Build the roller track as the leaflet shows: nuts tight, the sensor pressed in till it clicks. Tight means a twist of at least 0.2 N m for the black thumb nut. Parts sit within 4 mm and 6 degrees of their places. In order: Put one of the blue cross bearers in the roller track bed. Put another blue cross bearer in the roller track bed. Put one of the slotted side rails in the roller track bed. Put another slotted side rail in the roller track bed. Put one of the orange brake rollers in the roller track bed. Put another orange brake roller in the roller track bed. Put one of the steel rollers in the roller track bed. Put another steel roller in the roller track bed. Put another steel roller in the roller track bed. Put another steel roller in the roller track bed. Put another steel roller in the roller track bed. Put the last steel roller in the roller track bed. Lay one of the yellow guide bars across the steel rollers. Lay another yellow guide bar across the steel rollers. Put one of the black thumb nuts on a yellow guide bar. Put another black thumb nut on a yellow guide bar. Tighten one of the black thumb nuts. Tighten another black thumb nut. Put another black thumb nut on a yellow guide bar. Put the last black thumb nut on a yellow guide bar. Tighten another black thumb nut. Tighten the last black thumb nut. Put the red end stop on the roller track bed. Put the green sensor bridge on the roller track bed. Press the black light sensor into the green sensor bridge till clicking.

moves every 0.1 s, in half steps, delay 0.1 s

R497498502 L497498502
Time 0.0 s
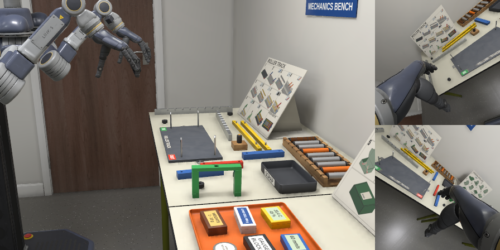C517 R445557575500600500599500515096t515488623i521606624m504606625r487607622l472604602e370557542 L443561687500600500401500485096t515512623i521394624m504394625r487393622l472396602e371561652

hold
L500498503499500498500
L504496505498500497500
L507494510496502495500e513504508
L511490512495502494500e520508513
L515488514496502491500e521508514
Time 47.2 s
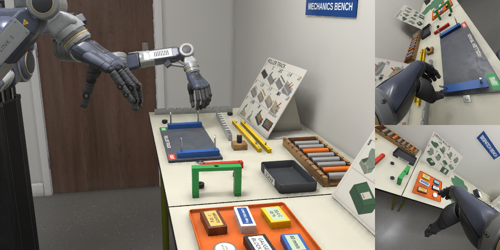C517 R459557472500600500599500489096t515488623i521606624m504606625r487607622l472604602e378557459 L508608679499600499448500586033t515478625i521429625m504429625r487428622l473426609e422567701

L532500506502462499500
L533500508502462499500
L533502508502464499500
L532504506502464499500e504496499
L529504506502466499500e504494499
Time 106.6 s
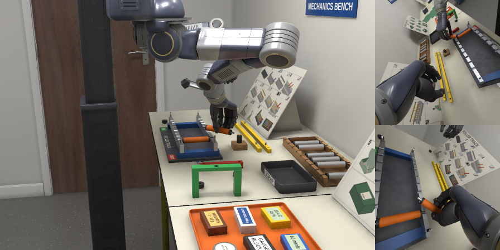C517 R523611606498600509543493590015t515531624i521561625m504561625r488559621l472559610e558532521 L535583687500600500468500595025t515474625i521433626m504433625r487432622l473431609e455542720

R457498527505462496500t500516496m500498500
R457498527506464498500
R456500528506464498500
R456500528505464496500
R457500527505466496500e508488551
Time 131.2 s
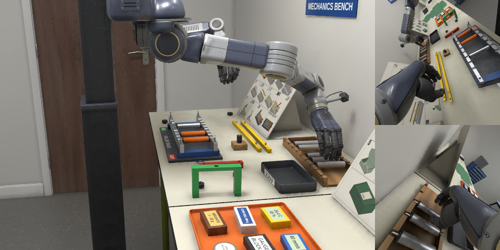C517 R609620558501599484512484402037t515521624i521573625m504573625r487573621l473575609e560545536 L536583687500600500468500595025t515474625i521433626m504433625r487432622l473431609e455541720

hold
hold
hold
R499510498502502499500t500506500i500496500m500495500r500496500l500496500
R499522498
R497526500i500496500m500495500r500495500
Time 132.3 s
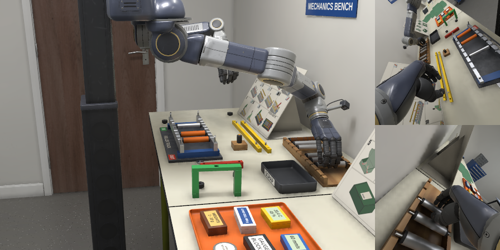C517 R609626558502599485512485402019t515530624i521565625m504563626r487565621l473567610e560548537 L535583687500600500468500595025t515474625i521433626m504433625r487432622l473431609e455541720

Rt500499500i500496500m500499499r500496500l500494500
Ri500495500r500496500l500494500
Rt500506499i500499500m500496499r500494500
Rt501514497i500497499m500495499
Rt502520494i499494497m500493498r500498499
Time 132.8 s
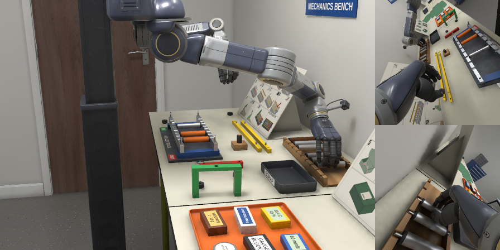C517 R609626558502599485512485402017t515530625i521562626m504561626r487559622l472559610e560548537 L535583687500600500468500595025t515474625i521433626m504433625r487432622l473431609e455541720

Rt502520493i499493497r501497499
R497496500i499492497m501492497r501496498l500498500
R497480500t501518494r501496499e504484502
R496462501500498500500
R484452512500488500500m500491496
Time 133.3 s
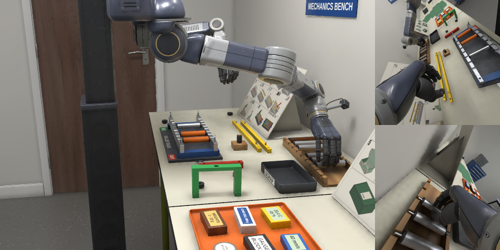C517 R609623558502599485512485402014t515532624i521562625m504561626r488559622l472557610e560545536 L536583687500600500468500595025t515474625i521433626m504433625r487432622l473431609e455541720

R468454524501476504500
R458468531502468506500
R455484533504466505500
R455492536504464505500e500484490
R456494538504464505500e501482494
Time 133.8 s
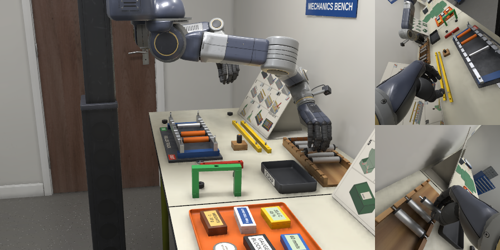C517 R599615566502599487538488408014t516532624i520562625m504560626r488557621l472556610e560539531 L535583687500600500468500595025t515474625i521433626m504433625r487432622l473431609e455541720

R453494537504464505500e500490497
R453494537502464506500e500490497
R455494536504464505500e501488502
R455496536504464505500
R455496536504464505500
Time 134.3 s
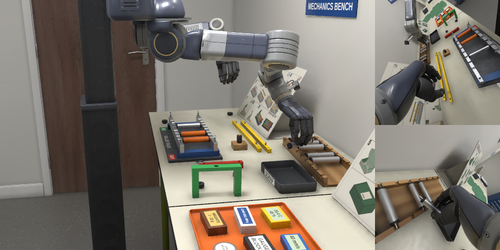C517 R587613577501600491568492427014t516532624i520562625m504560626r488557621l472556610e561535530 L535583687500600500468500595025t515474625i521433626m504433625r487432622l473431609e455541720

R455496536504464505500
R455494536504464505500t499518495r500499500
R453494537505464504500e502490509
R454494539504464502500e503490510
R455496536504464502500e503490510
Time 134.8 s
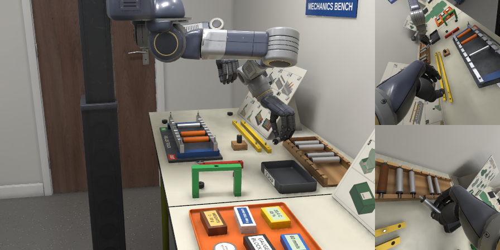C517 R574612588500600494589497455014t516532625i520562625m504560626r488558622l472556610e561533532 L536583687500600500468500595025t515474625i521433626m504433625r487432622l473431609e455541720

R453496535505464504500
R455494536504464502500
R456494538504462502500t498518494
R455496536504462502500e502490516
R453494535504464502500
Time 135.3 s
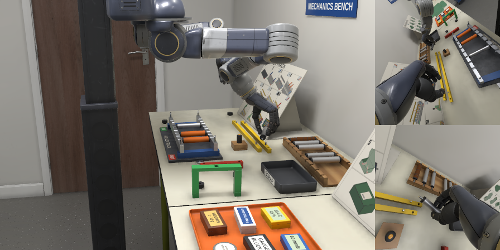C517 R562611599500600497599500490014t516532625i520562625m504560626r488558622l472556610e562532536 L535583687500600500468500595025t515474625i521433626m504433625r487432622l473431609e455541720

R455494536504464502500
R455496536504464502500
R455496536506464501500e502498519
R455494536504464499500e501494522
R453494535504464499500e499496523
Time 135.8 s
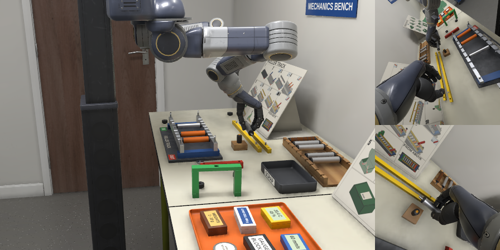C517 R549610610499600501597501525014t515532625i520562625m504560626r488558622l472556610e562531541 L535583687500600500468500595025t515474625i521433626m504433625r487432622l473431609e455541720

R455494536504464499500e502494519
R455494536506462501500e499494518
R455494536506464501500e499498518
R455496536504464499500e499496523
R455496536504464499500
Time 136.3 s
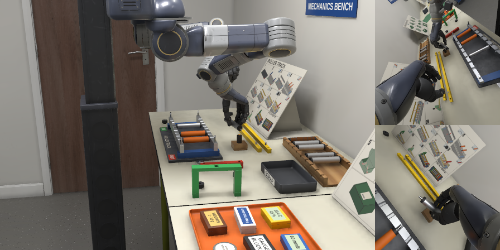C517 R537609621499600504582499557014t515532625i520562625m504560626r488558622l472556610e562529548 L535583687500600500468500595025t515474625i521433626m504433625r487432622l473431609e455541720

R455494536504464499500
R453494535504464499500t497518494i501492498m501491496
R455494536506464498500e498492524
R455494536506464498500
R455494536503464498500
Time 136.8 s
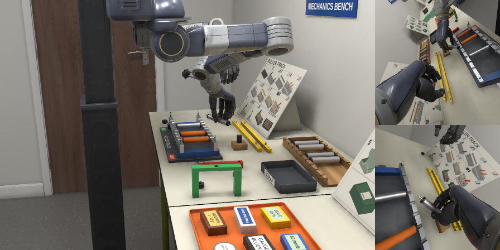C517 R524608632498600507557495582014t515532625i522562625m504560626r488558622l472556610e561528555 L535583687500600500468500595025t515474625i521433626m504433625r487432622l473431609e455542720

R455494536505464496500
R455494536506462498500e495490526
R455494536506462498500e493484530
R455496536505464496500
R453496535505464496500
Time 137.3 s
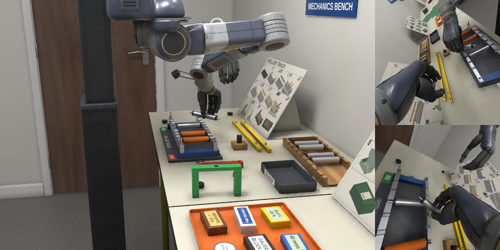C517 R512607643498599511524490597014t515532625i522562625m504560626r488558622l472556610e559526564 L535583687500600500468500595025t515474625i521433626m504433625r487432622l473431609e455541720

R455494536505464496500
R456494535505466496500
R459498533505468496500e483482540
R465510526505472496500
R471520521503478498500
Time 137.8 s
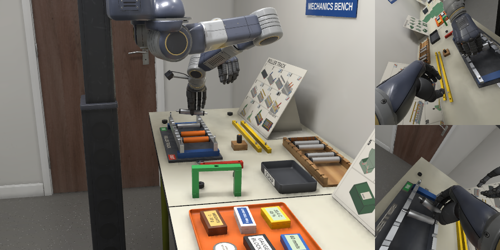C517 R500606653498599514491486599014t515532625i522562625m504560626r488558622l472556610e555523575 L535583687500600500468500595025t515474625i521433626m504433625r487432622l473431609e455541720

R483526510503488500500
R494528502
R500518497t499518494i499493498r500498499
R499506496
hold
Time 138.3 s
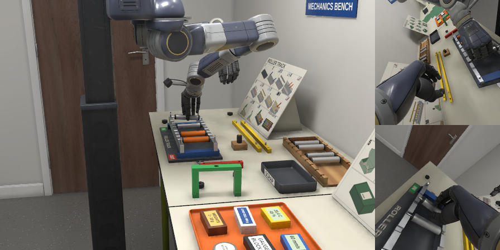C517 R497613655497599515483485597014t515532625i522562625m504560626r488558622l472556610e555529576 L536583687500600500468500595025t515474625i521433626m504433625r487432622l473431609e455541720

hold
hold
R500500497500498497500
R500502497500496497500
R498502497500496497500
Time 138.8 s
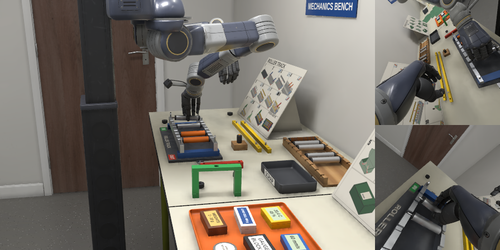C517 R497613655498599515482485597014t515532625i521562625m504560626r488558621l472556610e555529576 L535583687500600500468500595025t515474625i521433626m504433625r487432622l473431609e455541720

R498502497500496497500
R498502497500496497500
R499502498502496499500
R499504498502496499500
R499506496
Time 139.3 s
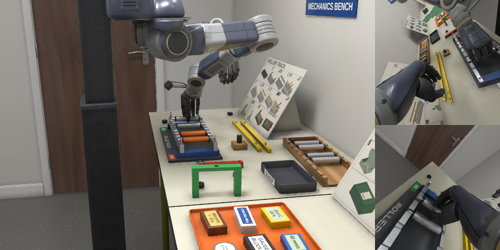C517 R497614655499599515478485596014t515532625i521562625m504560626r488558621l472556610e555529577 L535583687500600500468500595025t515474625i521433626m504433625r487432622l473431609e455541720

R498508497
R499512498
R499516498m500490495
R498516497
hold
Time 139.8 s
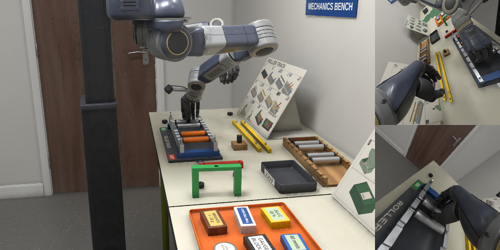C517 R497618655499599515478485596014t515532625i521562625m504560626r488558621l472556610e555533576 L535583687500600500468500595025t515474625i521433626m504433625r487432622l473431609e455541720

R500502497
hold
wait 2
Rt499509497i500496499m500495498r500499500
Rt499500500i500499500m500499500r500499500
Rt500499500i500502500m500502500r500502500l500502500
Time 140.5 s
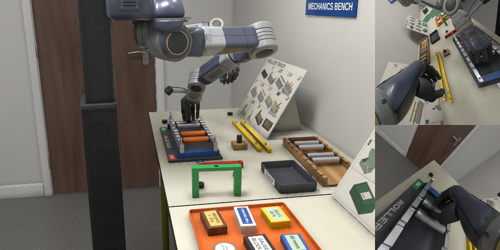C517 R497618655499599515478485596015t515531625i521562625m504560626r488558621l472556610e555533576 L535583687500600500468500595025t515474625i521433626m504433625r487432622l473431609e455541720

Rt500497500i500503500m500503500r500503500l500503500
Rt500496500i500504500m500504500r500505500l500505500
R498500497t500495500i500504500r500504500l500504500
Rt500494500i500501500m500502500
Rt500493501i500499500
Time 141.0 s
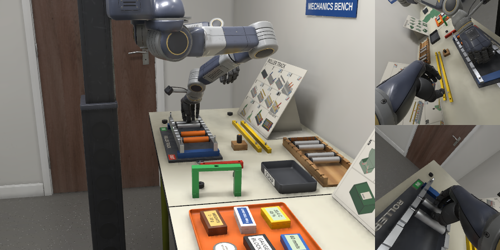C517 R497618655499599515478485596020t515531624i521567626m504565626r487563621l472561610e555533576 L535583687500600500468500595025t515474625i521433626m504433625r487432622l473431609e455541720

Rt500493501
Rt500492501
Rt500492501
Rt500491501
hold
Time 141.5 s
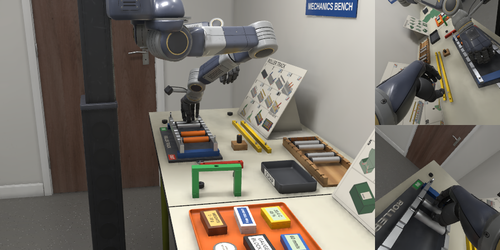C517 R497618656499599515478485596021t515529624i521566626m504566626r487563621l472562610e555533576 L535583687500600500468500595025t515474625i521433626m504433625r487432622l473431609e455541720

Rt500490501
hold
R500492493t500482500i500507500m500508500r500510500l500513500
R501474492500502500500t500481500e498466501 Le503498500
R511460484498510501500t499481500e504460489
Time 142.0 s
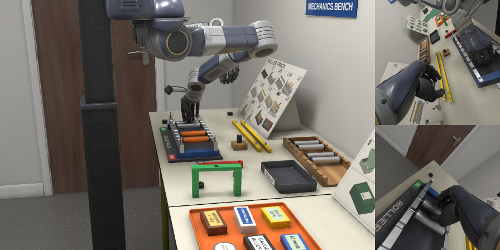C517 R497617656499599515478485596028t516526624i521569626m504569626r487568621l472568610e555530577 L535583687500600500468500595025t515474625i521433626m504433625r487432622l473431609e455541720

R524458472497522502500m500502499l500504499e511470472
R537464465498530504500t499493500e514478462
R541474465498534504500t500507501e515492459
R539486466496536505500t501511500e511504464
R541492467495536504500
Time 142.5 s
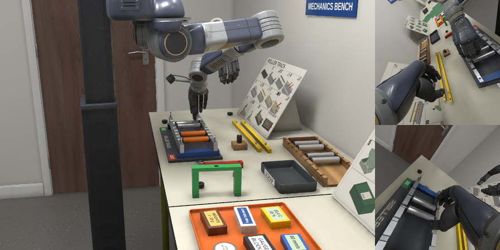C517 R506608648500599513503487599045t514513625i521572626m504573625r487573621l472575609e558526566 L536583687500600500468500595025t515474625i521433626m504433625r487432622l473431609e455541720

R542496466495536504500
R541500465496536505500t500502500
R540502463497536502500
R540502463497536502500e503506478
R541502465497536502500e503498480
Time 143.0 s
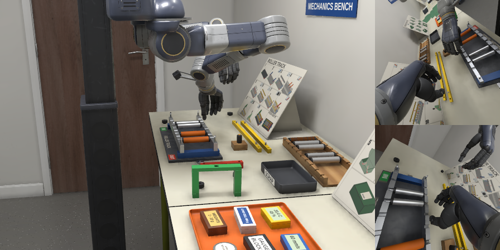C517 R518607639500600510538491592037t515520624i521572626m504573625r487573621l472575609e561529557 L535583687500600500468500595025t515474625i521433626m504433625r487432622l473431609e455541720

R542502466496536501500e503504480
R541504465496536501500e505508476
R541504465497536502500e502510479
R541502465497536502500e502504479
R541504465496536501500
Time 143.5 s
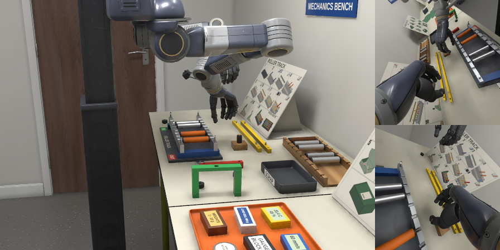C517 R530608629500600506568495573037t515520624i521572626m504573625r487573621l472575609e562530551 L535583687500600500468500595025t515474625i521433626m504433625r487432622l473431609e455541720

R541504465496536501500
R542502466496534501500
R541504465496536501500e501504484
R541504465497536500500e500500487
R541502465497536500500
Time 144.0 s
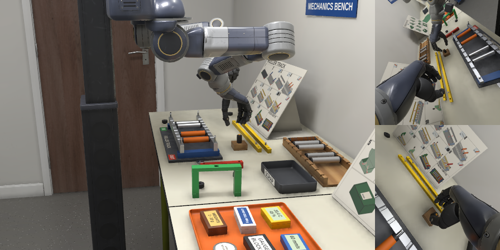C517 R542610620500600503589499546037t515520624i521572626m504573625r487573621l472575609e562532546 L535583687500600500468500595025t515474625i521433626m504433625r487432622l473431609e455541720

R543502463496536501500
R541504465496536501500
R541504465496536498500e500504490
R541504465496536498500e500504490
R542502466497536500500e499504488
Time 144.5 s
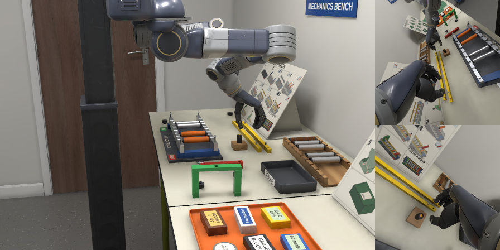C517 R555611610501600499599500512037t515520624i521572626m504573625r487573621l472575609e562534542 L535583687500600500468500595025t515474625i521433626m504433625r487432622l473431609e455541720

R541502465497536500500e499504488
R541504465496536498500e500506487
R541504465496536498500e500506490
R542502466496536498500
R542502466498536497500
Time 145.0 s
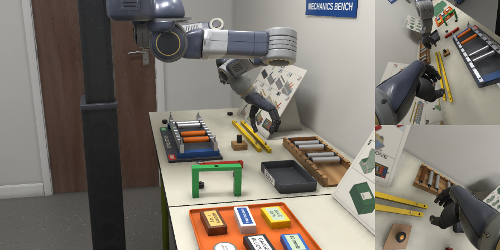C517 R567612601500600496597499477037t515520624i521572626m504573625r487573621l472575609e562535539 L535583687500600500468500595025t515474625i521433626m504433625r487432622l473431609e455541720

R541502465498536497500
R543504463496536498500
R541504465496536498500e500502500
R541502465496536495500e500502500
R541502465496536495500e499510498
